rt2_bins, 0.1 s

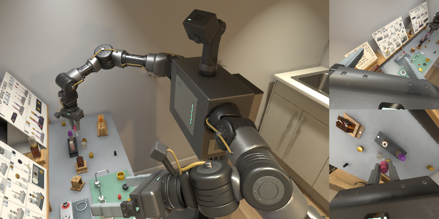R 597 -406 153, -1 0 -100, 80 -60 0, 23. L 452 410 558, 77 -48 -42, -63 -69 -36, 110. Base. Camera 464 736 978, -27 -79 -55, -95 30 3

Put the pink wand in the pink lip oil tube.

0 135 133 127 128 128 128 254 128 128 128 128 128 128 0 128 128 128
